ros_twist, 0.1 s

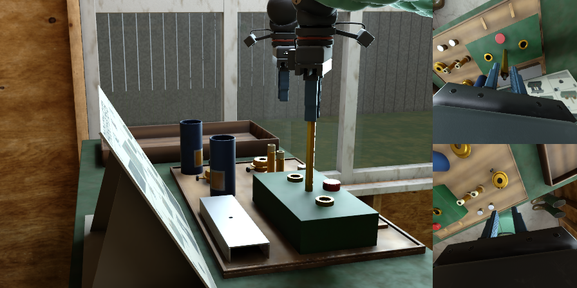R 773 -26 201, 0 0 -100, 18 -98 0, 29. L 698 303 219, 0 -1 -100, 15 99 -1, 24. Camera 690 1215 388, 19 -95 -24, -98 -20 -1

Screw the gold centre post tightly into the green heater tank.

right_twist: {linear: {x: 0.000, y: 0.001, z: 0.000}, angular: {x: 0.00, y: 0.00, z: 0.00}}
right_gripper: {position: 0.029}
left_twist: {linear: {x: -0.001, y: 0.003, z: -0.006}, angular: {x: 0.02, y: -0.04, z: 2.10}}
left_gripper: {position: 0.024}
